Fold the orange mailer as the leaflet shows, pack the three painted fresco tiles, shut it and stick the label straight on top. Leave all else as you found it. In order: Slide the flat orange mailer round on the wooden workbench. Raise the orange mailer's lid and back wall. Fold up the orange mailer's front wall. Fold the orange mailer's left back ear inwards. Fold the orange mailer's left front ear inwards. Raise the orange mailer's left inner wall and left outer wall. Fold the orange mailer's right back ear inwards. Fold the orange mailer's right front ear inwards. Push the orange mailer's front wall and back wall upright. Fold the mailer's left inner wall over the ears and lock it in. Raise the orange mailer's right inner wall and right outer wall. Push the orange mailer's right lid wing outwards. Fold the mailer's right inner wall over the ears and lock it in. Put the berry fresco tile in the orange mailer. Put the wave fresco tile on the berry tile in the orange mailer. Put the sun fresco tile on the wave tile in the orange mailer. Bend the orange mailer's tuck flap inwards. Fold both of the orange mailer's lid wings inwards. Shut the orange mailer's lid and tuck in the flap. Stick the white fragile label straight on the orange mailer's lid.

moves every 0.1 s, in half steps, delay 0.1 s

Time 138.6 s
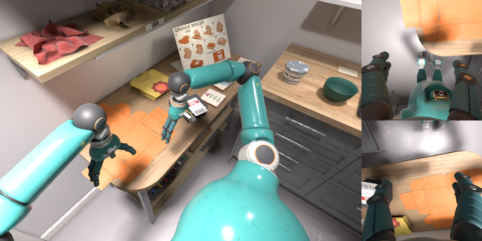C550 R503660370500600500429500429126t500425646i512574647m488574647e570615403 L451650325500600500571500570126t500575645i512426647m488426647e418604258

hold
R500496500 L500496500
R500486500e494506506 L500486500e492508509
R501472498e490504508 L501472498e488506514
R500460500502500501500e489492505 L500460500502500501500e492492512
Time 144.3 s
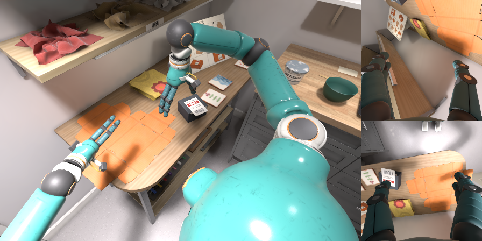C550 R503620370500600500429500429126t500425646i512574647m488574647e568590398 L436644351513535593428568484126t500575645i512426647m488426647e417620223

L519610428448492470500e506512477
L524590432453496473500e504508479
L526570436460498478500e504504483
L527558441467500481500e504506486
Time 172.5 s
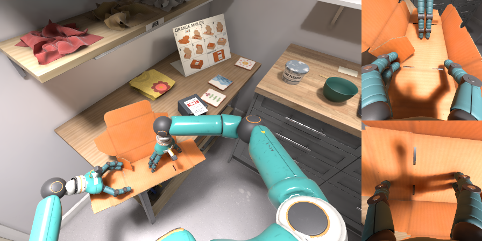C550 R488695354499600500419499442126t500425646i512574647m488574646e563628345 L450689333574553540548500412094t500556646i512445646m488445647e416666235

Rt500502500i500498500 L547504534
L529502522i500499500
L502502504m500498500
Rm500498501 L461500476
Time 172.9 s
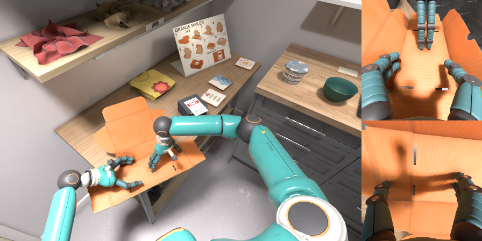C550 R488695354499600500419500442126t500425645i512575646m488574646e563628345 L459689338575553540547500412093t500556646i512446647m488446647e420666241

L422498450m500498499
Rm500498502 L404498438i500499500
Ri500497502 L403500440
L405502441m500501500
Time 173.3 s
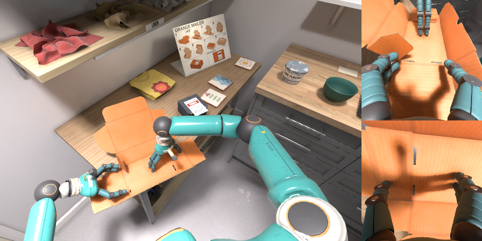C550 R488695354499600500419500442126t500425645i512574646m488574646e563628345 L445689329575553540547500412095t500556646i512445647m488444646e414666233

Rt500501501 L413504439m500501500
L455508424
Ri500497501 L498510417
L527508453
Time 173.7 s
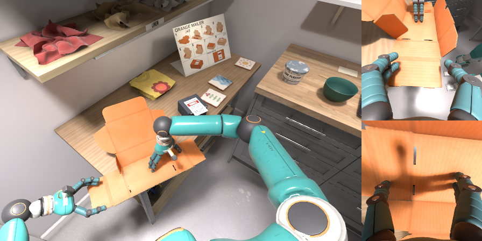C550 R488695354499600500419499442126t500425646i512574647m488574647e563628345 L429690312575553540547500412094t500556646i512445647m488444646e408665221

Rm500498500 L539506500
L542506523
L542506528
L541506525
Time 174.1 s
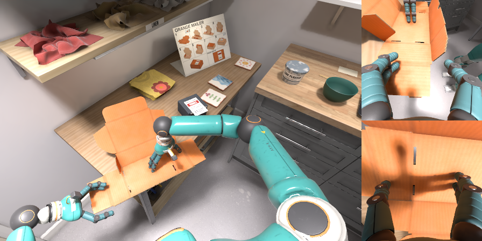C550 R488695354499600500419500442126t500425646i512574647m488574647e563628345 L437691311575553540547500412094t500556646i512445647m488445646e410668215

L539504528
L516500544
L497496563
L505490568
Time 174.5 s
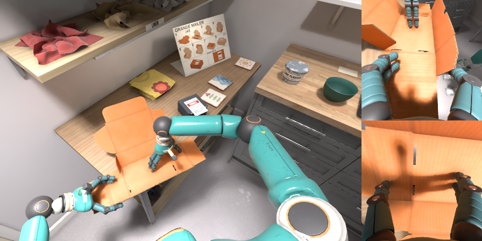C550 R488695354499600500419500442126t500425646i512574647m488574646e563628345 L443691317575553540547500412094t500556646i512445647m488445646e413669222

L525488563
L549492549
Rm500499501 L564498538
L570500532
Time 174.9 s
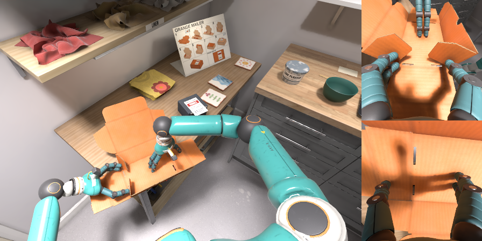C550 R488695354499600500419500442126t500425646i512574647m488574647e563628345 L449689331575553539546500411096t500557646i512445647m488445646e415666234

L566502527t500499500
L542502516
L511502505t500503500i500497500m500497501
L481500492t500504500m500496501
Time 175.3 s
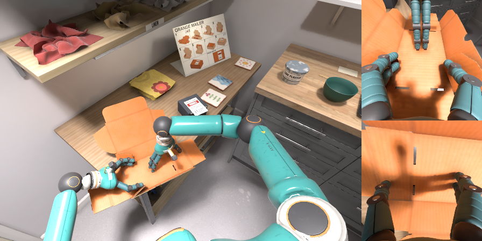C550 R488695354499600500419500442126t500425646i512574647m488574647e563628345 L460689336575553540547500411094t500556646i512444647m488445646e421668239

L461496483t500506499i500497500m500494500
Rm500498500 L438494473t500506500i500497500m500494500
L424492466t500506499i500497500m500494499
Ri500497501 L415492462t500506499i500497500m500495499
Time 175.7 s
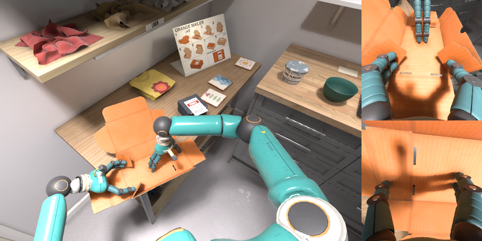C550 R488695354499600500419500442126t500425646i512574647m488574646e563628345 L450688331575553540547500412105t500562645i512441647m488439647e417667236

L413492461502502501500t500501500m500500499
L421494464513508506500t500498501i500499500m500502500
L429496467522514510500t500496501m500501501
L433496467527518511500i500501499m500502500
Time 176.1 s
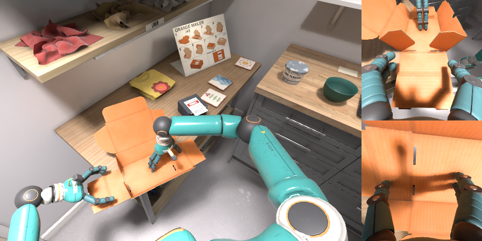C550 R488695354499600500419500442126t500425646i512574646m488574646e563628345 L434687324575553540545505411109t500564645i512439647m488438646e410664229

Rt500501500 L434496465528520512500t500499500i500499500m500501500
Rm500499501 L432496464530520513500t500489501i500508501m500510501
L437498468528518512500t500499500i500501500m500501500
L463500480517512507500t500488501i500512501m500511501
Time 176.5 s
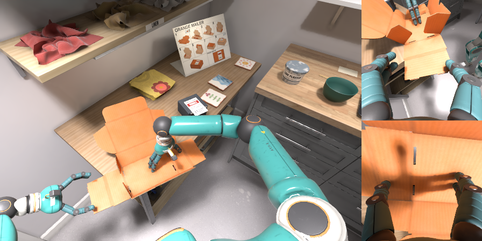C550 R488695354499600500419500442126t500425645i512574646m488574646e563628345 L420686316576550541530528409101t500559646i512440647m488441647e405661224

Rm500498501 L487500494t500504499i500498499m500497499
Lt500505499
Li500494499
L500504500502500501500t500501500i500499500m500499500
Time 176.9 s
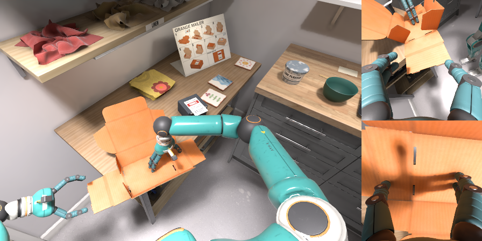C550 R488695354499600500419500442126t500425645i512574646m488574647e563628345 L415685313577550541525536410099t500559646i512442647m488442646e404660224

L502520494518510505500t500499500m500501500
L504538491537520510500t500496500i500504500m500504500
Rt500500501 L512546493544524510500t500488500i500507501m500508501
L522542503540522508500t500497500i500503500m500504500
